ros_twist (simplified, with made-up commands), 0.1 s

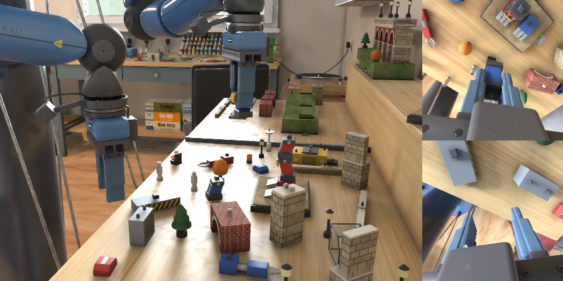R 171 -163 869, 0 0 -100, 61 -79 0, 50. L 363 7 992, -1 0 -100, 49 -87 0, 23. Base. Camera 461 -746 1138, -19 94 -29, 98 20 0

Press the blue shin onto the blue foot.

right_twist: {linear: {x: 0.000, y: 0.000, z: 0.000}, angular: {x: 0.00, y: 0.00, z: 0.00}}
right_gripper: {position: 0.050}
left_twist: {linear: {x: 0.206, y: -0.075, z: -0.077}, angular: {x: -0.03, y: -0.02, z: -1.19}}
left_gripper: {position: 0.000}
cmd_vel: {linear: {x: 0.000, y: 0.000}, angular: {z: 0.00}}
